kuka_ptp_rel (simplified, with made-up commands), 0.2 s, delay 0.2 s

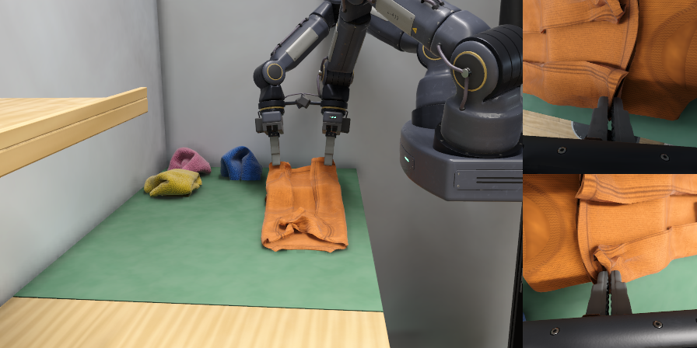R joints 29 56 35 96 -46 49 -153, 478 -156 871, -9 27 -96, -3 96 27, 3. L joints -52 76 7 77 -37 61 82, 345 -167 869, 9 26 -96, 0 -96 -27, 4. Torso joints 585. Base. Camera 350 1221 1192, 12 -96 -25, -99 -12 -2

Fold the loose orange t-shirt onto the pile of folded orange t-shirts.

R: PTP_REL {A1 -0.68, A2 -0.08, A3 -0.62, A4 -0.10, A5 0.53, A6 -0.25, A7 -0.08}
R: GRIP(5.6)
L: PTP_REL {A1 0.15, A2 -0.08, A3 -0.01, A4 0.12, A5 -0.03, A6 -0.11, A7 -0.09}
L: GRIP(6.3)
